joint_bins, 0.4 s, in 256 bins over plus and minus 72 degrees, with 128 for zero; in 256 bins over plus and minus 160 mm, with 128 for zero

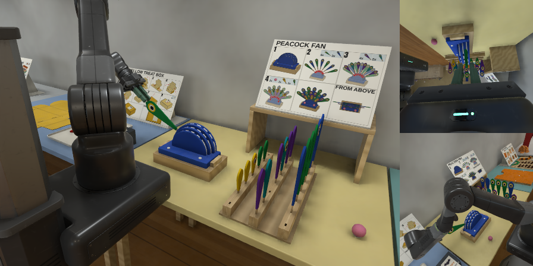R joints -50 63 63 -31 97 -31, 516 281 229, 0 -79 -61, 100 0 0, 15. Torso joints 536. Base. Camera -319 -504 557, 79 47 -40, 53 -85 3

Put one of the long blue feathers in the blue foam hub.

136 111 150 126 116 144 35 128 128 128 128
